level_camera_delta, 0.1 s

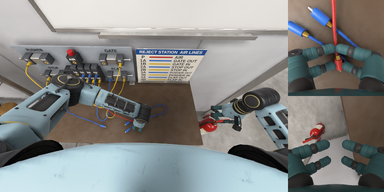R 390 545 163, 0 100 0, -95 0 31, 20, tips 19 -18 109, 19 18 109, -19 18 109, -19 -18 109. L -36 681 169, -15 99 5, 29 -1 96, 0, tips 19 7 110, 19 -8 110, -19 -6 108, -19 19 106. Base. Head 1 62. Camera 676, 0 88 47, 100 0 0

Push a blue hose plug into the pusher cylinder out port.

R500500500500500500501t500499499i500500500m500500500r500500500 L499487500500500501500t500494496i500509494m500506496r500494499 B500500500
